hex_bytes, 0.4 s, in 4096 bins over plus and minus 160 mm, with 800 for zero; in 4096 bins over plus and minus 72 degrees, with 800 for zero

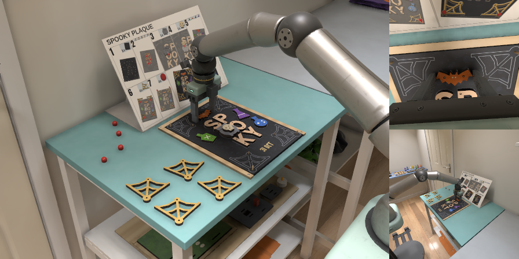R 20 715 1143, 0 100 0, 68 0 74, 71. Base. Camera 1537, -1 56 83, 100 1 0

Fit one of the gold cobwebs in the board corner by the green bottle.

80180279D7FF800803393800800800
